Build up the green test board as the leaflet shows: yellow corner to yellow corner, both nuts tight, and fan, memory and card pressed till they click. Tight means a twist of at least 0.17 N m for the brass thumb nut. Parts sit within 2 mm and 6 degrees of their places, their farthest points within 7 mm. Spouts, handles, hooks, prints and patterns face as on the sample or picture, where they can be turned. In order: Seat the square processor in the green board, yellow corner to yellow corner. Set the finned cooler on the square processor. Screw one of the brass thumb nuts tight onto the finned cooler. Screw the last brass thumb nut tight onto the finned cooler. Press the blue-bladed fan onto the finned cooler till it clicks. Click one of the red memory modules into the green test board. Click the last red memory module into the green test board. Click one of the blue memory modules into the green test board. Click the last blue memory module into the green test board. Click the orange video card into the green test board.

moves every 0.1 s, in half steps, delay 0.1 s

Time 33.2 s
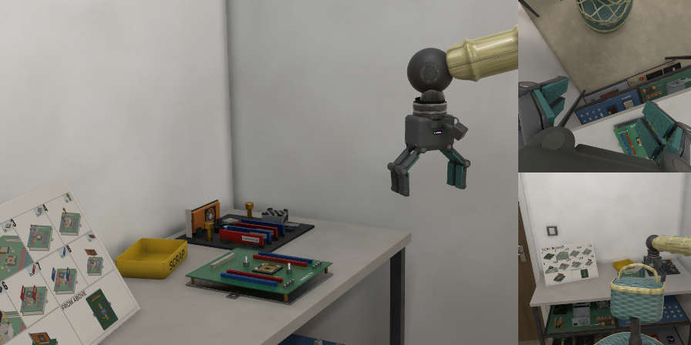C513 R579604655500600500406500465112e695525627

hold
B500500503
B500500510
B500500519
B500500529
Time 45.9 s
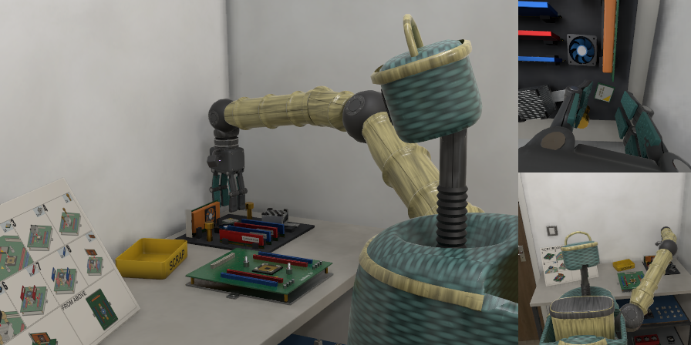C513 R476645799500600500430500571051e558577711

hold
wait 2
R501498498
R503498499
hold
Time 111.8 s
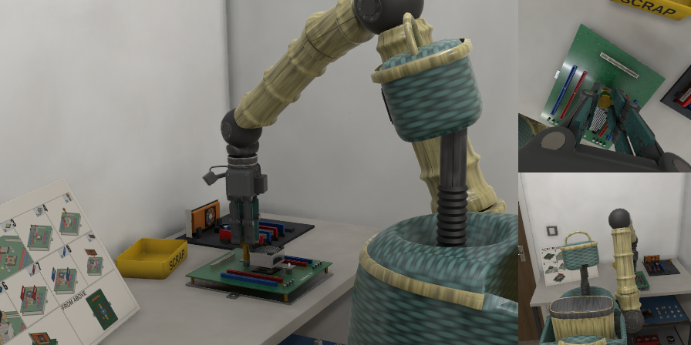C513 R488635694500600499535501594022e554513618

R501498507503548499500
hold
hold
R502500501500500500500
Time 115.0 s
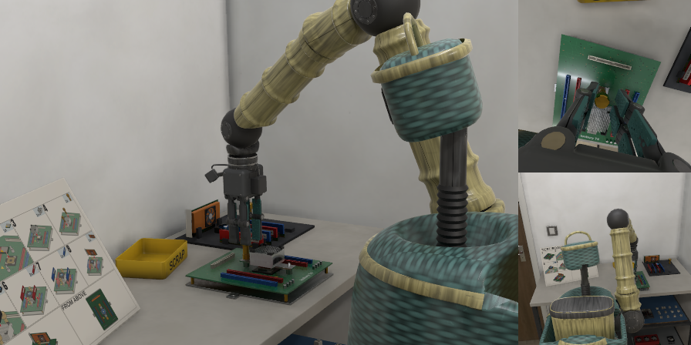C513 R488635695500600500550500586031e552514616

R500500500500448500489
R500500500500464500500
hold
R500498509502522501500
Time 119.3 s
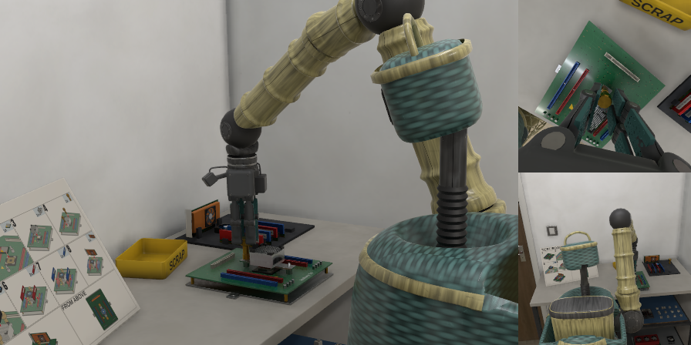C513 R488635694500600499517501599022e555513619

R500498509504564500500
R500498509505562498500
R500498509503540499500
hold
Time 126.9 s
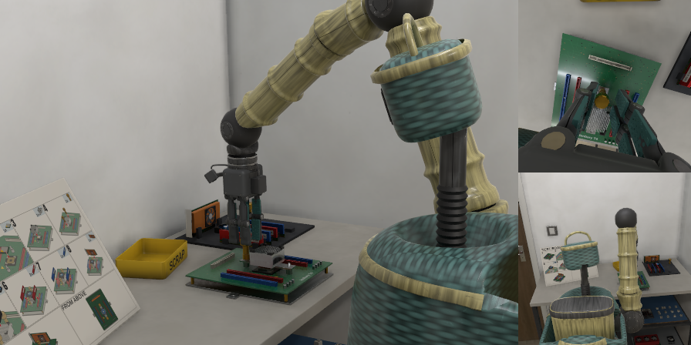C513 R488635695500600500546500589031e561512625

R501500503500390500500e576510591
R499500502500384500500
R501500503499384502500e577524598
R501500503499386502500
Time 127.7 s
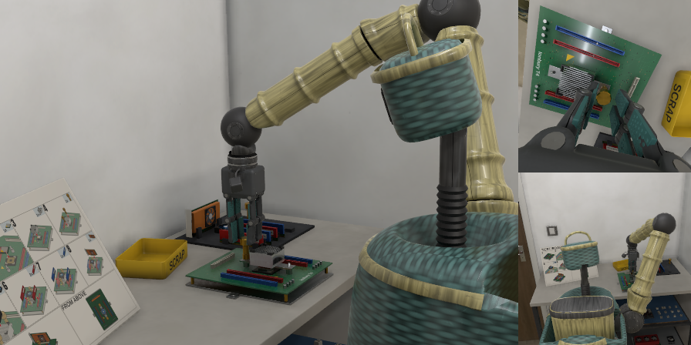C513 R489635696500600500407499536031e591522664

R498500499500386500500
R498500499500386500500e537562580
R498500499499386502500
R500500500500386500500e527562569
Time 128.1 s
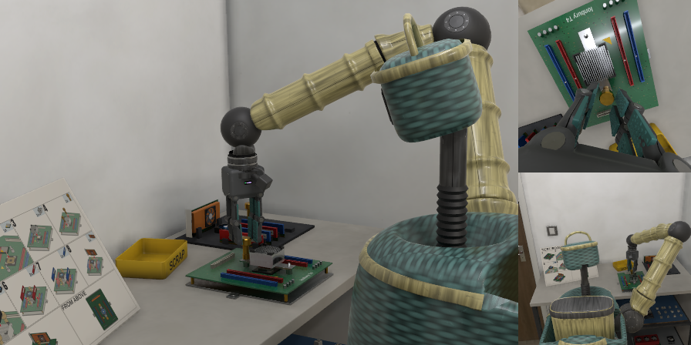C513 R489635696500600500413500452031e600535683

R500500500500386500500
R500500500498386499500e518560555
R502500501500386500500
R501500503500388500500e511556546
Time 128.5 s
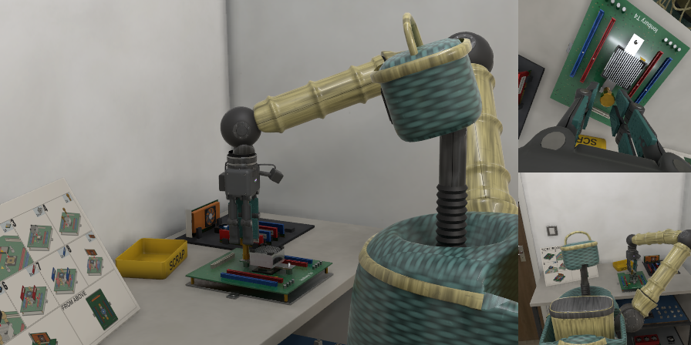C513 R488635695499600500481499402031e605548697

R501500503500392500500
R499502502500392500500e505546536
R499502502500390500500
R499502502500392500500e499542529
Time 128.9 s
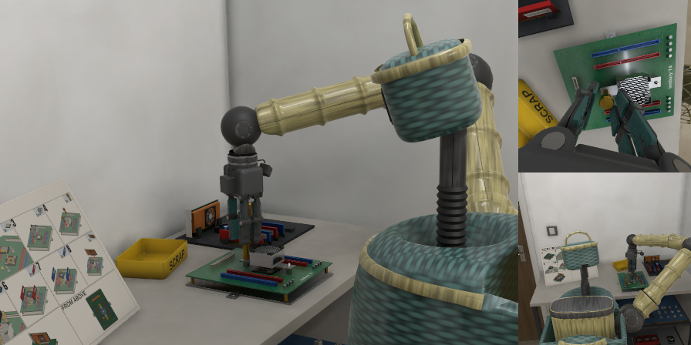C513 R489635696500600499560500420031e607560706

R498502499502396501500
R498500499502396501500e498534521
R499498497500396500500
R499500497500396500500
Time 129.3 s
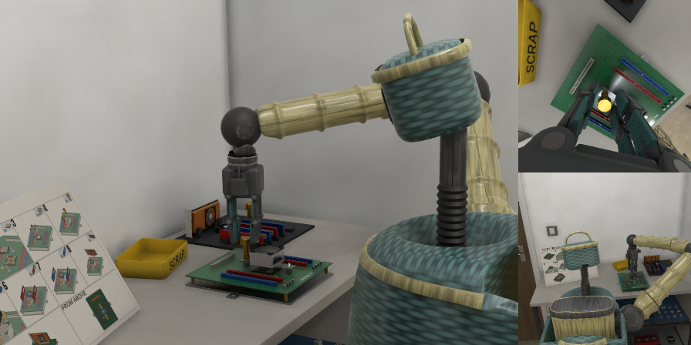C513 R489635696500600500599500489031e608568711

R498500499500396500500e497532519
R498500499500396500500
R500500500500396500500
R501500498500398500500e499530515
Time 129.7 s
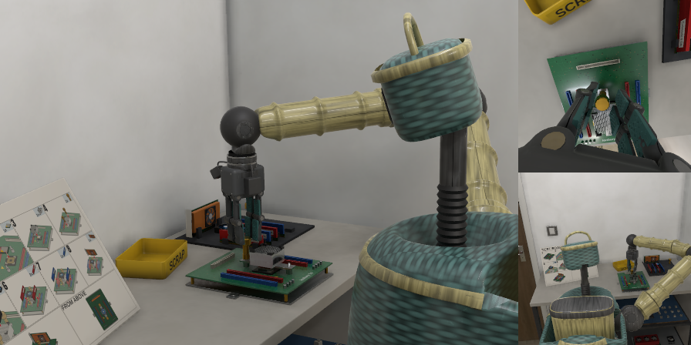C513 R488635696500600500578500563031e607575715

R501500498500402500500
R502500501500412500489
R502500501500442500500
R501500503501474498500
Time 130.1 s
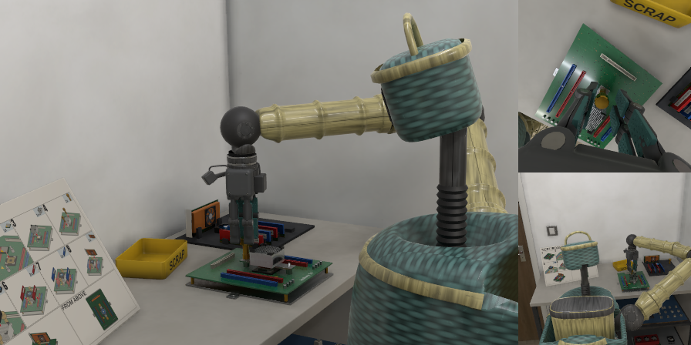C513 R488635695499600500515500599029e607580718

R499500511
R499500511502500501500
hold
hold
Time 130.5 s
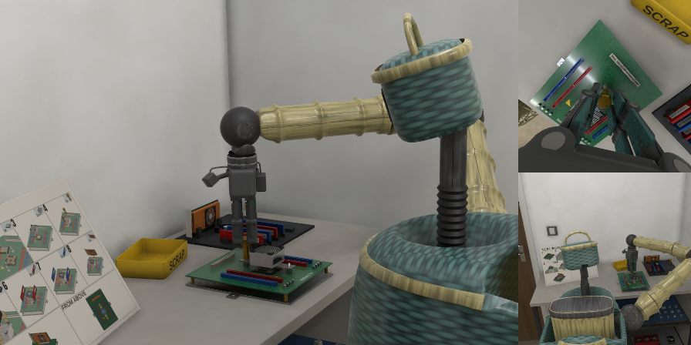C513 R489635695500600499503501600022e607580718

R497500510503540499500e499494497
R497500510503580499500e499484493
R497500510503598499500e502476487
R497500510504604500500e503472486
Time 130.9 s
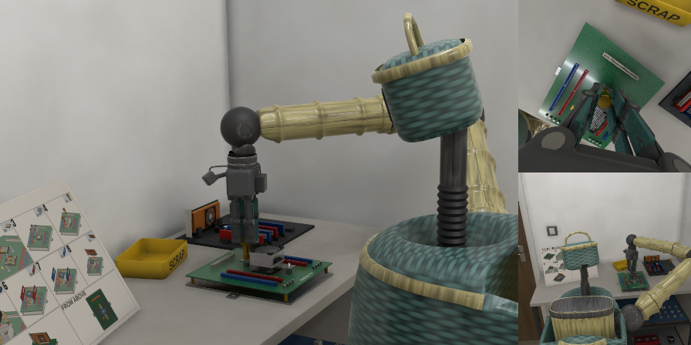C513 R489635695500600499531501595022e607579717

R497500510504606500500e503472486
R498500508503608499500e502470483
R498500508503608499500e503468481
R498500508503606499500e501466480
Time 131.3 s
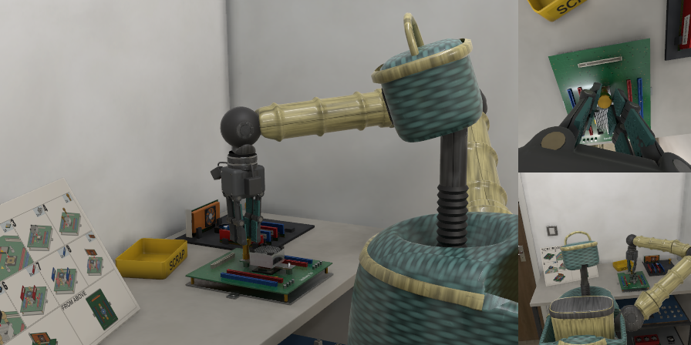C513 R489635695500600499589501546022e607574714

R498500508503608499500e501464480
R498500508503608499500e500462478
R498500508503608499500e499460475
R498500508503610499500e498458472
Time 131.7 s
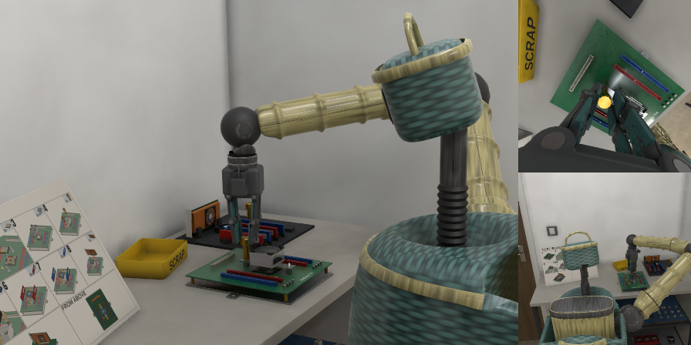C513 R489635695500600498595499469022e608567710

R496500507503612499500e497456470
R496500507503612499500e494452466
R498500508503612499500e492450463
R497500510503612499500e492448458
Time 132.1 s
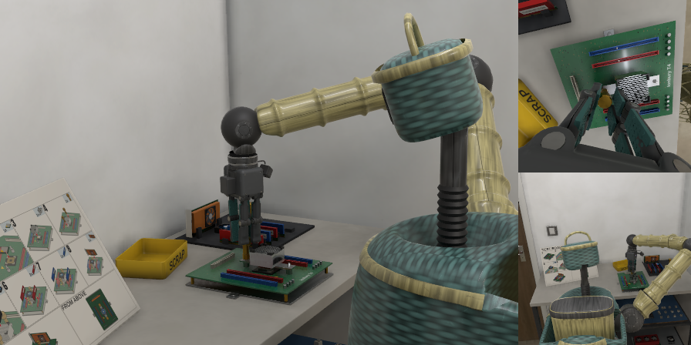C513 R489635695500600498543498410022e607558704

R497500510504612500500e487444454
R497500510505614498500e485440448
R497502510503616499500e482438442
R497502510503618499500e478436436
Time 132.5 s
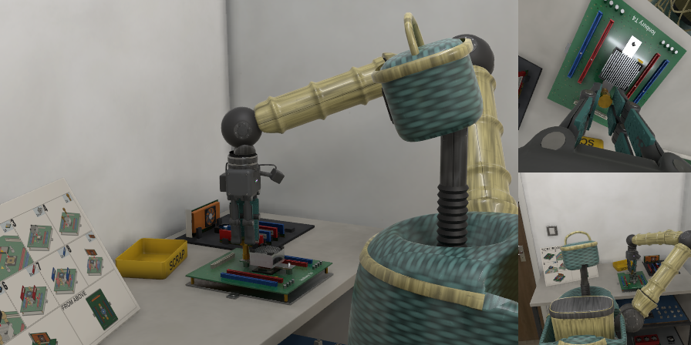C513 R489635695500600499462499408022e605546695

R499502511503618499500e473434429
R499500511503618499500e467434422
R500500509505618498500e461436416
R500500509505618498500e454438413
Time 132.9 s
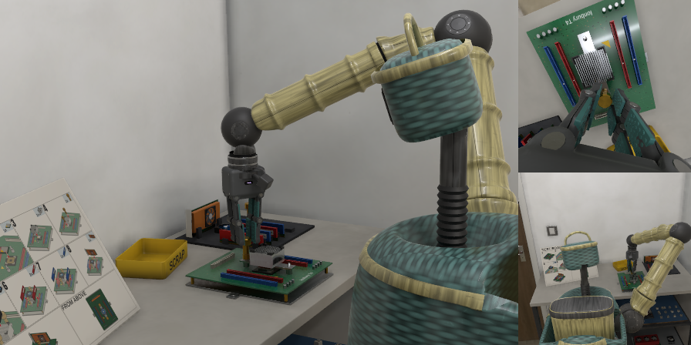C513 R489635695499600498405499470022e600533681

R500500509503616499500e450442411
R499500511503590499500e458456426
R499500511504558500500e468472447
R499500511504544500500e475480459
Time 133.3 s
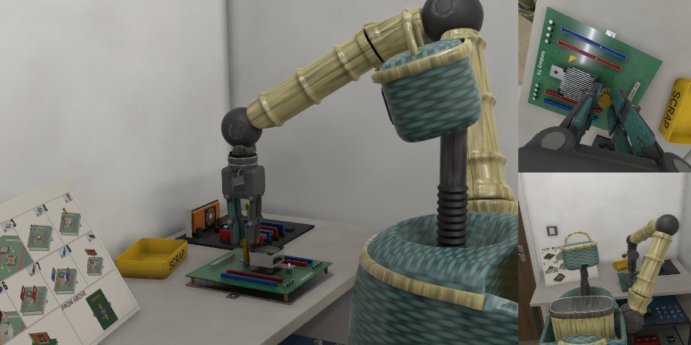C513 R489635695500600498411500546022e591522665

R499500511503542499500e476482464
R499500511503542499500e474482463
R499500511504544500500e473482460
R499500511504570500500e457476437
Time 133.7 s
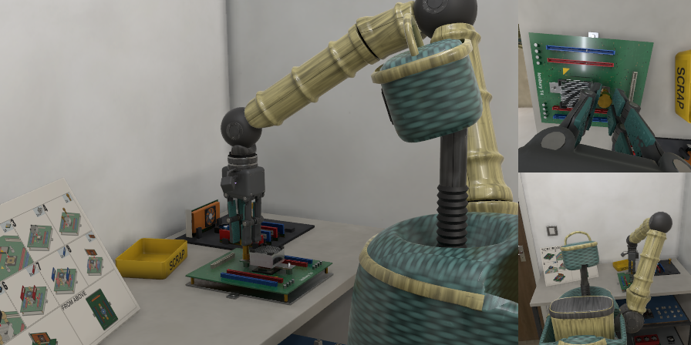C513 R489635695500600498429501571022e586519657

R499500511503600499500e437472414
R499500511504614497500e426474401
R499500511505616498500e420480399
R501500512505610498500e422488404
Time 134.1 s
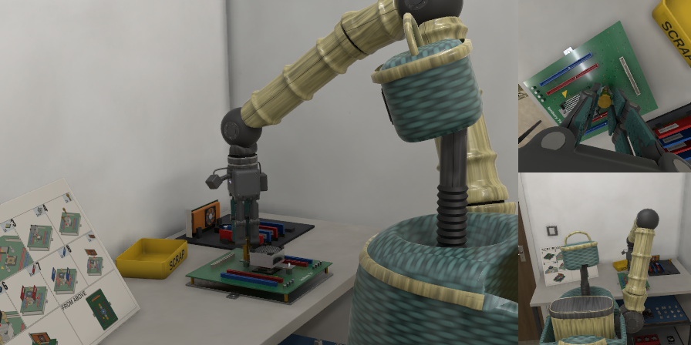C513 R489635694500600498487502599022e575514642

R501500512505596498500e429496417
R501500512505562498500e453498446
Re479500474
hold
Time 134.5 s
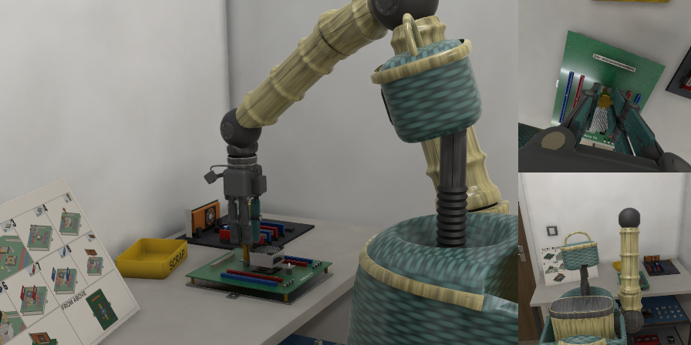C513 R488635694500600498550501587022e562513627

hold
R499502502500500500500
hold
hold
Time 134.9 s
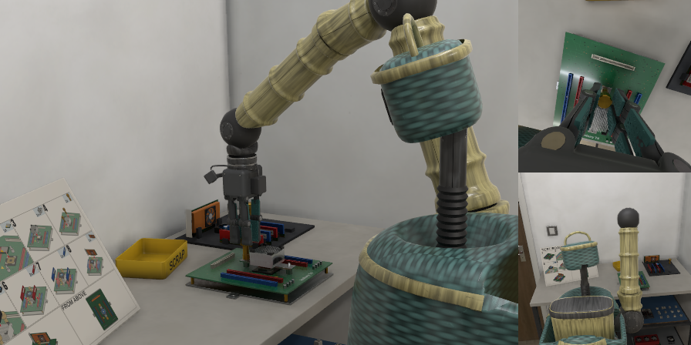C513 R488635694500600498551502586022e562513627

hold
R500500500500500500500
hold
hold
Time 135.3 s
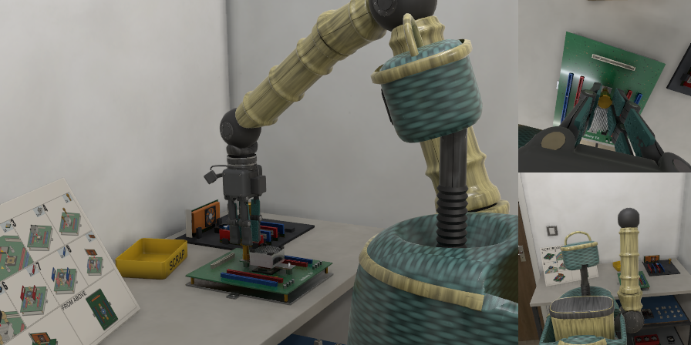C513 R488635694500600498550502586022e562513627

hold
hold
R500500500500500500500
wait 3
R498500499500500500509
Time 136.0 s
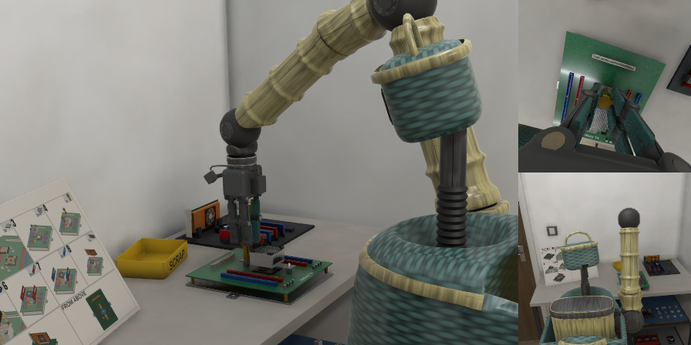C513 R488635694500600498550502587022e562513627

hold
hold
hold
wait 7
R504500506505498503500e495498487
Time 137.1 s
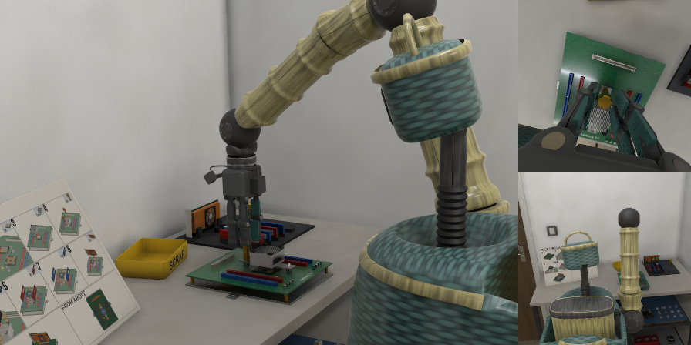C513 R488635694500600497550502587031e562513627

R505500513510492503500e490498475
R503498508508474502500e488500479
R502498505502456501500e495500488
R502500505500448500500
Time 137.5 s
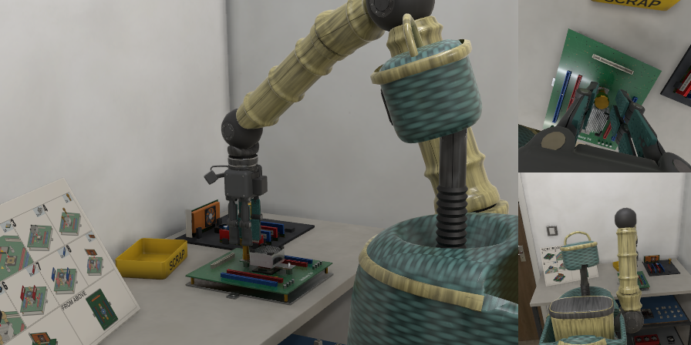C513 R488635695499600502538499593032e560512623

R502500505502448501488
R502500505502462501500
R500500504500480500500
R501500512
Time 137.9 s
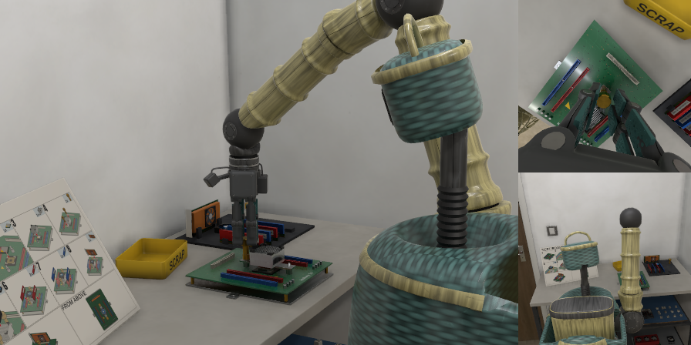C513 R489635694498600501506499600022e565512627

hold
R502500514
hold
R502500514504500500500
hold
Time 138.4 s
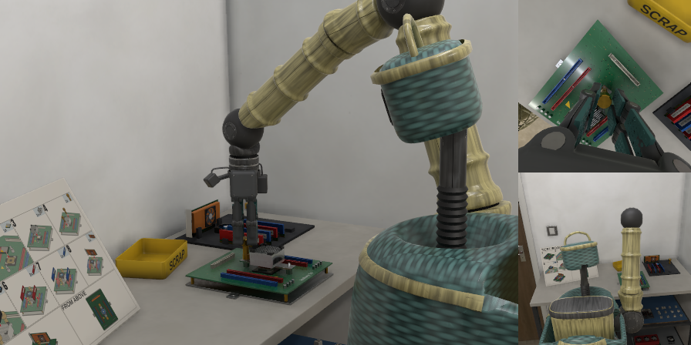C513 R489635694498600500505500600022e565512629

hold
R502500514504534500500
R502500514504568500500e446502442
R502500514504580497507e436506435
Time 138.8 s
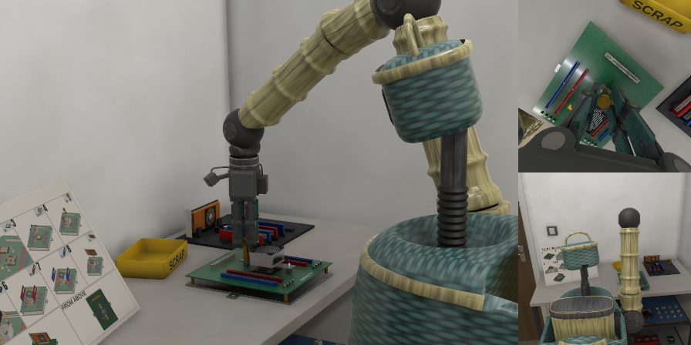C513 R489635694498600500522500598022e563512626

R502500514504574497500e436510440
R502500514505546498500
hold
R504500515504504500500
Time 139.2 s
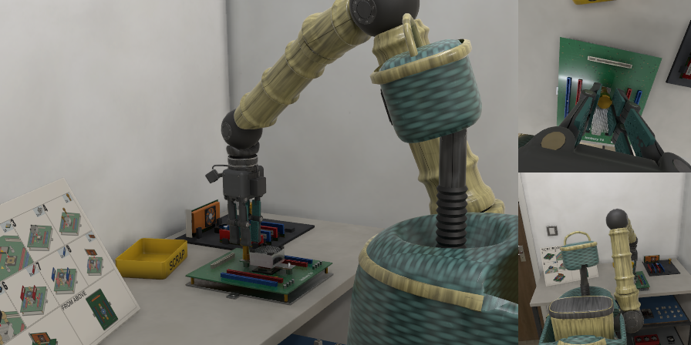C513 R488635694499600501560500580022e553514616

hold
hold
hold
R505498513504500500515e488504488
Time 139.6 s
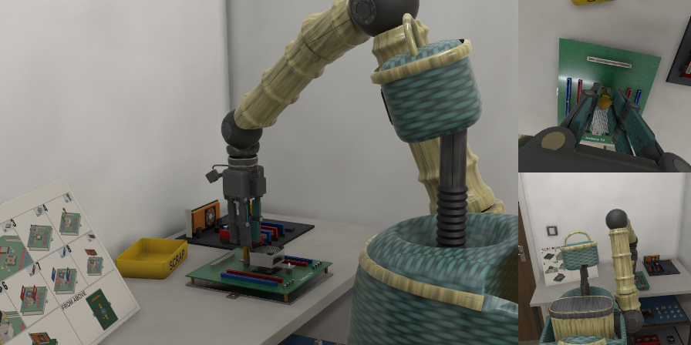C513 R488635694499600500560500580022e552514615

Re483504480
hold
R499498502
hold
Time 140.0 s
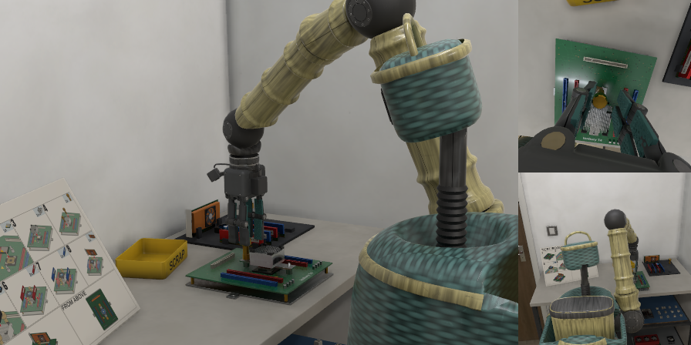C513 R489635696499600501560500580037e551514613

hold
hold
hold
R500502496499488497500e495502497
R499502493497470496500
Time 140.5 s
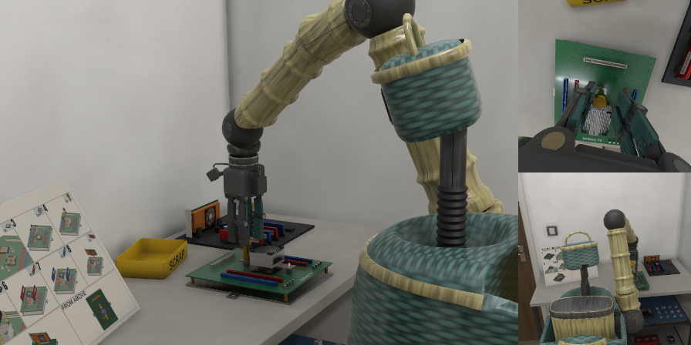C513 R489635696499600502559499580037e550514613

R497502492498444499500
R499502493498420499500
R500500496498402499500
R498500499499390502500e581496589
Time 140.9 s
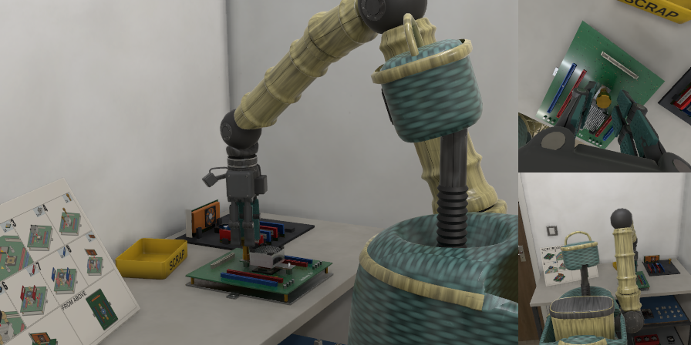C513 R489636694500600501514499599037e556513619

R500500500499386502500e588502598
R502500501500386500500
R498500499500388500500e575518597
R497498496498388499500
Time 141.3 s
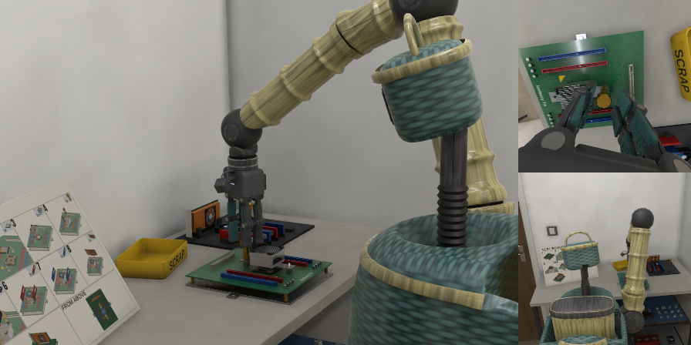C513 R488636695500600501434499575037e573513639

R502500501497386501500e572534600
R500500500499386502500e567542600
R499500497500388500500
R499500497500388500500e553552593
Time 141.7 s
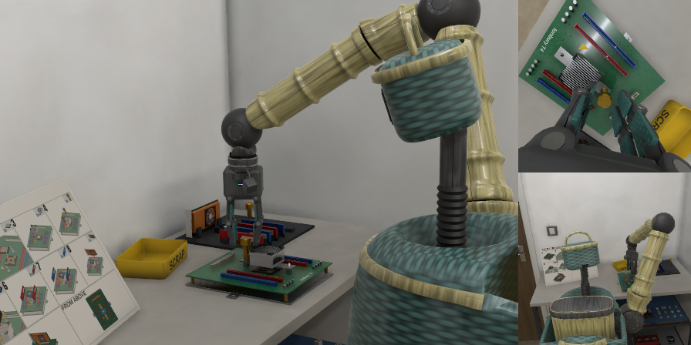C513 R488635695499600500400499498037e589520660

R498500499500386500500
R502500501499386502500e543562585
R501500498498388499500
R498500499500388500500e528564574
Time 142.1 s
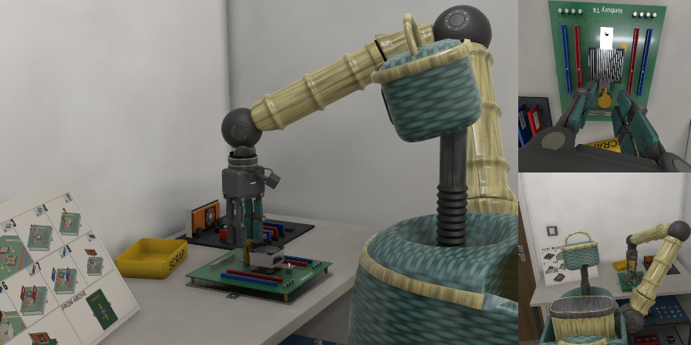C513 R489635695499600500437499422037e599532680

R498500499500386500500
R500500500500386500500e521564562
R499500497500386500500
R499500497498386499500
